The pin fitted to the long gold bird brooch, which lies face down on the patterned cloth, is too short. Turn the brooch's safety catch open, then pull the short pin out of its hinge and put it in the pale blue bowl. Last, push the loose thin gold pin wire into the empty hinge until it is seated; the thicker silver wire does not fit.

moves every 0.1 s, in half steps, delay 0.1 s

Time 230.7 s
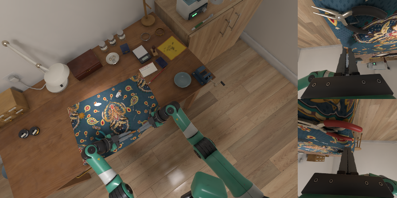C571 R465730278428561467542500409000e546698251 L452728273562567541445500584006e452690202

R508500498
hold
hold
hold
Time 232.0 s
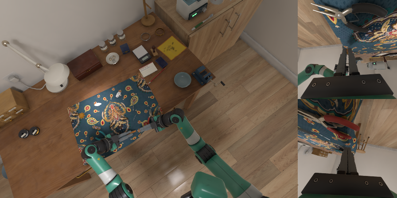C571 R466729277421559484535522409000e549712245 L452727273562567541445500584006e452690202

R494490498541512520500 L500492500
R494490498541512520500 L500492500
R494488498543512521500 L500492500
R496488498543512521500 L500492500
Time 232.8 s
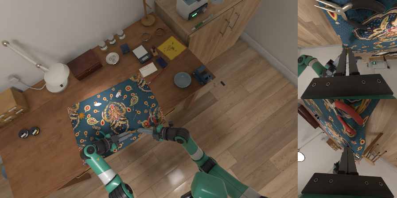C571 R464726277411542518516565426000e555729229 L452725273562567541445500584006e452689202

R496490500535512518500
R496492500533510516500 L500494500
R496492500531508514500 L500494500
R496494500527508512500
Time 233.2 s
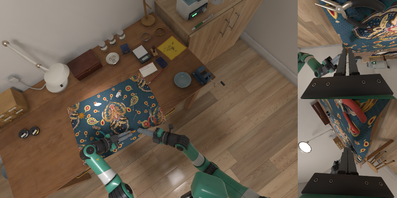C571 R463724277409529530505579439000e558734223 L452724273562567541445500584006e451689202

hold
L498498500
hold
hold
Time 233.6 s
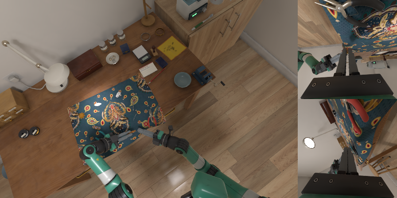C571 R463724277409522535500584447000e560737219 L452723273562567541445500584006e451689202

L500500500
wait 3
R498500500
R496498500
R494498500
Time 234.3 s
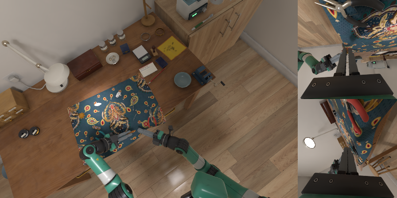C571 R463724277409522535500585447000e560737219 L452723273562567541445500584006e451689202

R494498500
R494498500
R494498500
hold
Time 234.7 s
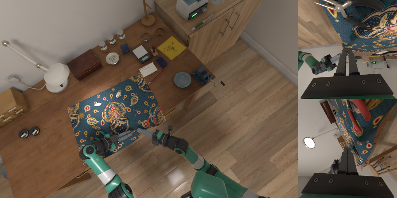C571 R462723277409522535500585447000e559736219 L452723273562567541445500584006e451689202

hold
hold
hold
hold
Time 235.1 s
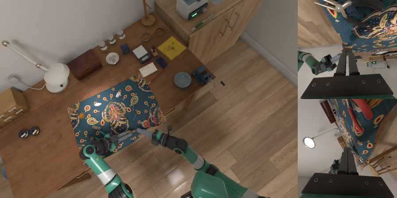C571 R461723277409522535500585447000e559736220 L452723273562567541445500584006e451689202

hold
R498502498
hold
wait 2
R498500500
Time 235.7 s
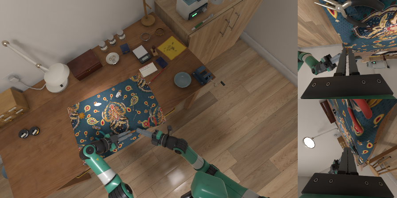C571 R461724277409522535500585447000e559736219 L452723273562567541445500584006e451689202

hold
R496500500
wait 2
R498500500
R498500500
hold
R498500500
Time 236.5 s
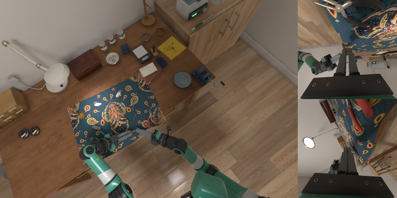C571 R460724277409522535500585447000e559736220 L452723273562567541445500584006e451689202

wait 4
R498500500
R498500498500500502500
R496500498
R496500498
R496500498
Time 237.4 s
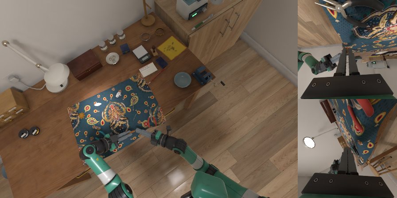C571 R460723277409521535499585447000e558736219 L452723273562567541445500583006e451689202

hold
R498500498
hold
hold
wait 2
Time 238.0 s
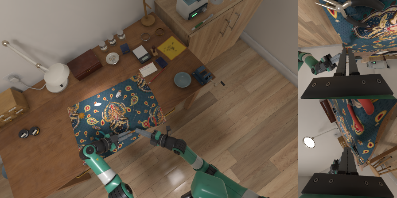C571 R459723276409521535499585447000e558736219 L452723273562567541445500584006e451689202

R498500500
hold
hold
hold
hold
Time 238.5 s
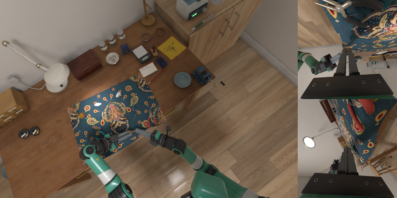C571 R459723276409521535499585447000e558736219 L452723273562567541445500583006e451689202

hold
hold
hold
R498500498
hold
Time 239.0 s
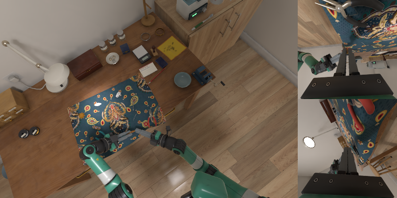C571 R459723276409521535499585447000e558736219 L452723273562567541445500583006e451689202

hold
R498498498
hold
R496498498
hold
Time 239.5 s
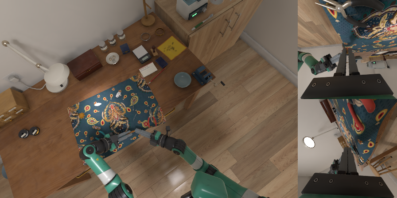C571 R459723276409521535499585447000e558736219 L452723273562567541445500584006e451689202

hold
hold
R498500498
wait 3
R496500498
R494498498
R494498496
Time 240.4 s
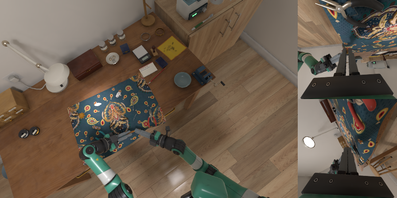C571 R459723276409521536499585447000e558736219 L452723272562567541445500584006e451688202

R492498496
hold
R492498496
hold
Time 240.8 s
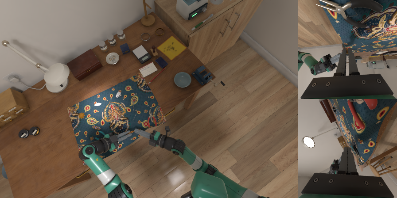C571 R458723276409521536499585447000e557736219 L451723272561568541445500583006e451688202

hold
R494498496
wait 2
R496498498
R498500498
R500500500
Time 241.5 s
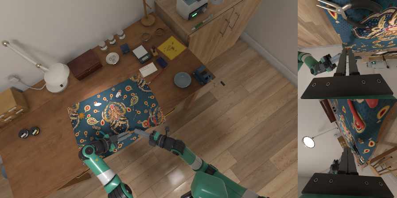C571 R458723276409522536499585447000e557735219 L451723272561568541445500583006e451688202

R502500500
R504502502
R504502502
R504502502
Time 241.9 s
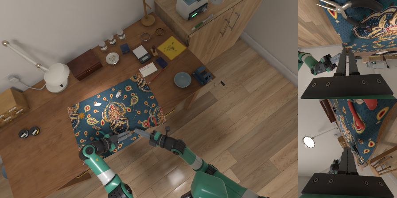C571 R458723276409521536499585447000e557736219 L452723272562567541445500583006e451688202

R506502502
R506502504
R508502504
R508502504
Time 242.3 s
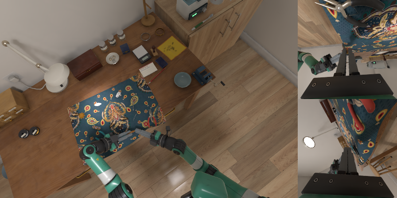C571 R459723276409521535499585447000e558736219 L452723273562567541445500584006e451689202

R508502504
hold
R504502502
hold
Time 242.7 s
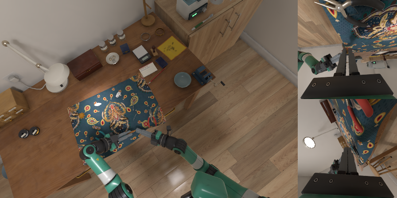C571 R460724277409521535499585447000e559736219 L452723273562567541445500584006e451689202

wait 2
R498500500
R496500498
hold
R494498496
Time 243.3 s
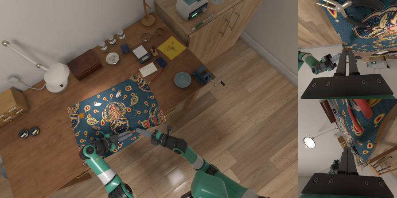C571 R460724277409521535499585447000e559736219 L452723273562567541445500584006e451689202

hold
R494498496
hold
hold
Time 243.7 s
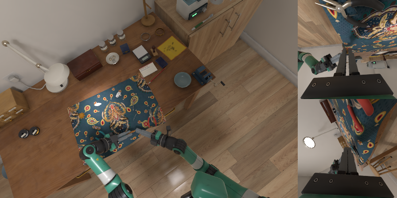C571 R460723276409521535499585447000e558736219 L452723272562567541445500584006e451689202

hold
hold
R500500500
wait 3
R498500500
hold
R498500498
hold
hold
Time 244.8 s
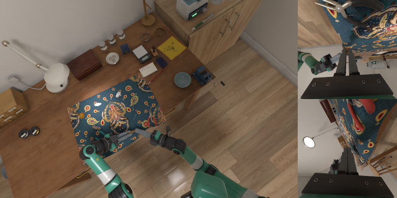C571 R459723276409521535499585447000e558736219 L452723273562567541445500584006e451689202

hold
R498500500
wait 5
R498500498
hold
hold
hold
R500500500
hold
R500500500500500500512
hold
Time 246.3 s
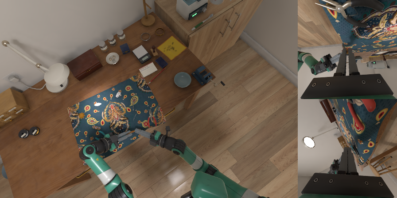C571 R459723276409521535499585447000e558736219 L452723272562567541445500584006e451689202

hold
hold
hold
hold
hold
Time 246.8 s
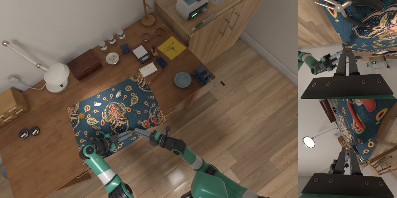C571 R459723276409521535499585447012e558736219 L452723273562567541445500584006e451689202

hold
R502500502
R504500502
R506502504
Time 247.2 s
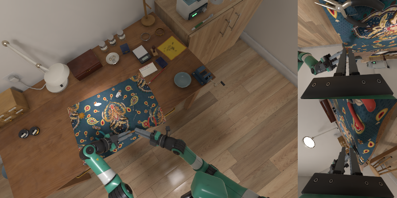C571 R459723276409521535499585447012e558736219 L452723273562567541445500584006e451689202

hold
hold
hold
hold
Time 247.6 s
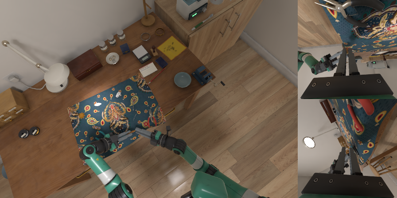C571 R459723276409521535499585447012e558736219 L452723273562567541445500584006e451689202

hold
R502500500
R504500502
hold
R504502502
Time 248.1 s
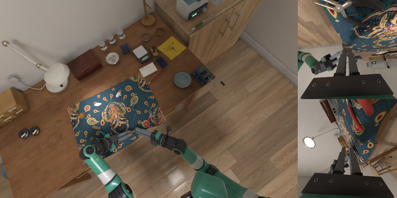C571 R460723277409521535499585447012e558736219 L452723273562567541445500584006e451689202

hold
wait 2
R502500500500500500488
hold
hold
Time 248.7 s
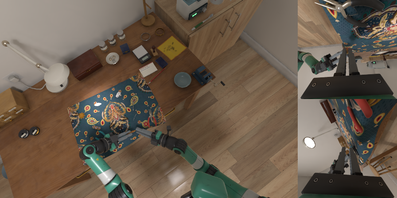C571 R460724277409521535499585447012e559736219 L452723273562567541445500584006e451689202

R500500500
hold
hold
hold
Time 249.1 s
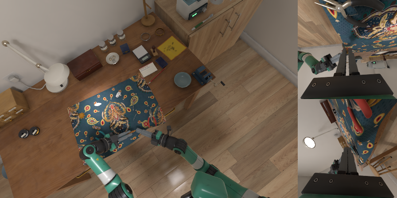C571 R460724277409521535499585447000e559736219 L452723273562567541445500584006e451689202

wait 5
R498500500
hold
hold
R496500498
hold
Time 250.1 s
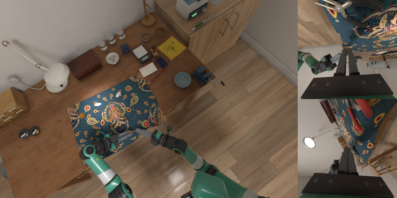C571 R460724277409521535499585447000e559736219 L452723273562567541445500584006e451689202

hold
hold
R500500500
hold
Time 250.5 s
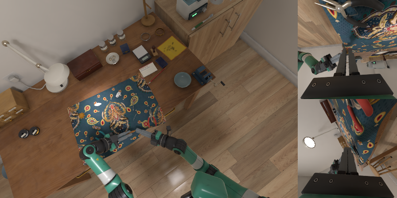C571 R460724276409521535499585447000e559736219 L452723273562567541445500584006e451689202

hold
hold
R498500500
hold
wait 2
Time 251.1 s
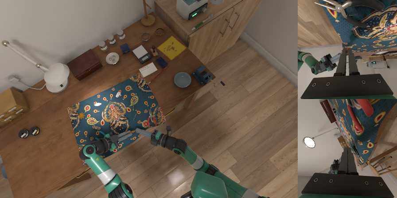C571 R460723276409521535499585447000e559736219 L452723273562567541445500584006e451689202

R498500498
hold
hold
hold
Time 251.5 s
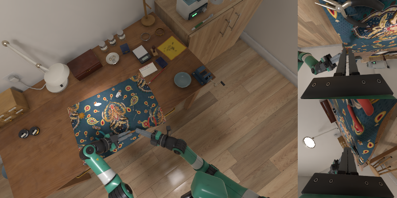C571 R460723276409521535499585447000e558736219 L452723273562567541445500584006e451689202

hold
hold
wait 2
R498500500
hold
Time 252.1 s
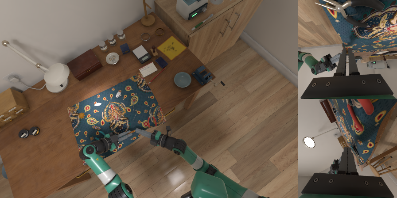C571 R460723276409521536499585447000e558736219 L452723273562567541445500584006e451689202

hold
hold
R498500500
hold
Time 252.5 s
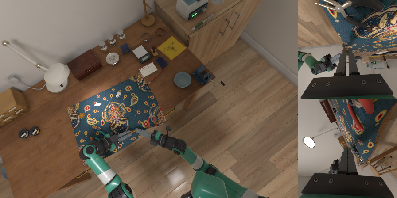C571 R459723276409521535499585447000e558736219 L452723273562567541445500584006e451689202

R498500498
hold
hold
hold
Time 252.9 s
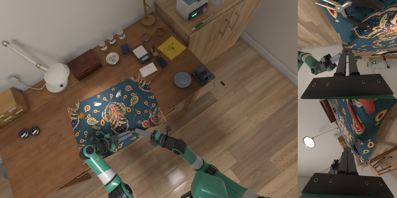C571 R459723276409521536499585447000e558736219 L452723273562567541445500584006e451689202

hold
hold
hold
hold
hold
hold
R500500500
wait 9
R502500502
hold
hold
hold
hold
hold
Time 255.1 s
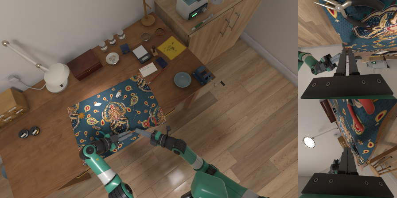C571 R459723276409521535499585447000e558736219 L452723273562567541445500584006e451689202

R502502500
hold
hold
R500500500
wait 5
R502500500
hold
R502502502
hold
hold
hold
R500500500
hold
hold
R502500500
R504500502
R504502502
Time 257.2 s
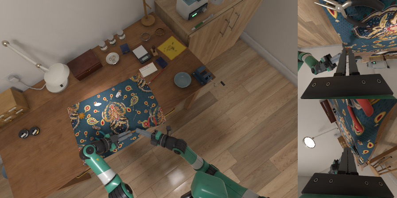C571 R460723276409521535499585447000e559736219 L452723273562567541445500584006e451689202

R504502502
R504502502
hold
hold
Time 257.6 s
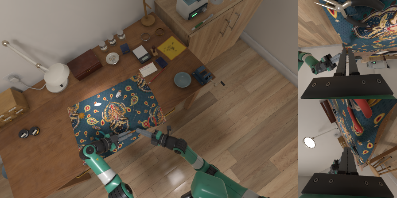C571 R460724277409521535499585447000e559736219 L452723273562567541445500584006e451689202

hold
hold
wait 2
R508502504
R514504507
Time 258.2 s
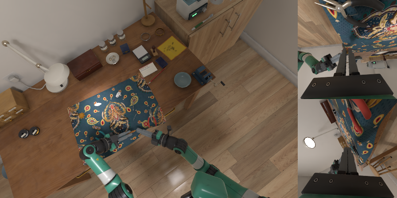C571 R461724277409521535499585447000e559736219 L452723273562567541445500584006e451689202

R521506511
R523506511
R516506507
hold
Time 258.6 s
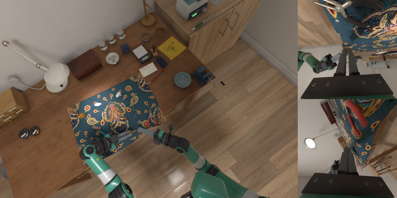C571 R464725278409521535499585447000e561737219 L452723273562567541445500584006e451689202

R504502502
hold
hold
R494498498
R490496495
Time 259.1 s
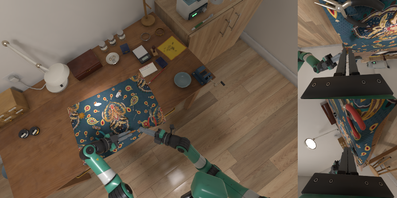C571 R465725279409521535499585447000e561737219 L452723273562567541445500584006e451689202

R484494493
R481494491
R482496493
R484496493
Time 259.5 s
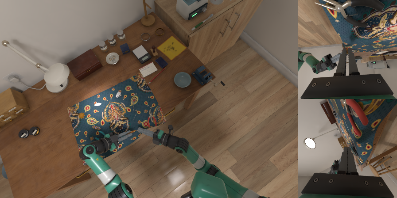C571 R462724278409521536499585447000e560737219 L452723273562567541445500584006e451689202

hold
R494498496
hold
hold
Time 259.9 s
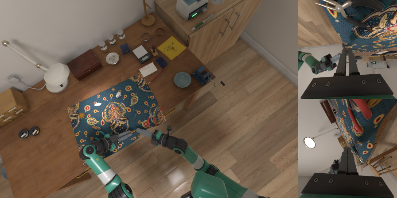C571 R461724277409521536499585447000e559736219 L452723273562567541445500584006e451689202

hold
hold
R498500498
R496500498
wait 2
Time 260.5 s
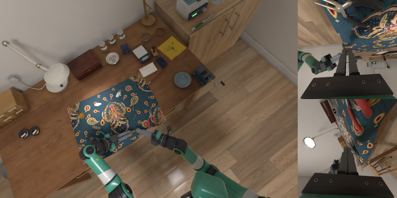C571 R460724277409521536499585447000e559736219 L452723273562567541445500584006e451689202

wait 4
R498500500
R498500498
hold
R498500498
R498500498
hold
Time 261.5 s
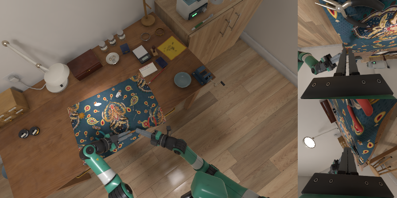C571 R460724276409521536499585447000e559736219 L452723272562567541445500584006e451689202

R498500498
hold
R496500498
hold
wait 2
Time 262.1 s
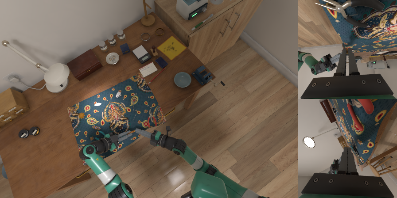C571 R459723276409521536499585447000e558736219 L452723272562567541445500584006e451689202

R500500500
hold
hold
hold
hold
hold
hold
R502500500
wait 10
R502502502
hold
hold
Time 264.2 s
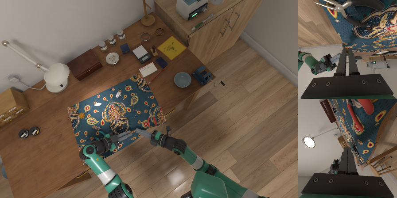C571 R460723276409521536499585447000e558736219 L452723273562567541445500584006e451689202

R500500500
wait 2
R500500500
R502500502
R504502502
R506502502
